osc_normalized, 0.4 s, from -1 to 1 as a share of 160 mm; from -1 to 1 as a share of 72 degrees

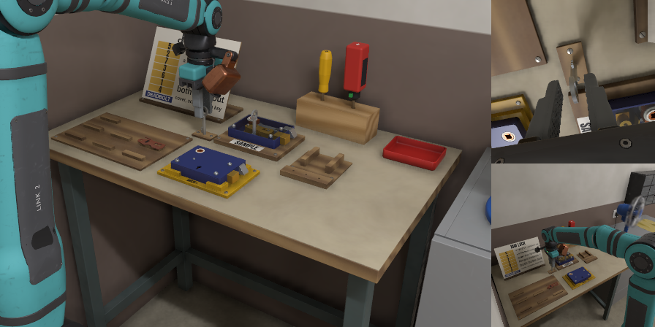R 671 -1 64, 0 0 -100, 99 -16 0, 24. Camera -406 -599 582, 80 36 -47, 41 -91 0

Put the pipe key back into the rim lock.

[0.001, 0.004, -0.002, 0.000, 0.000, 0.000, 1.00]
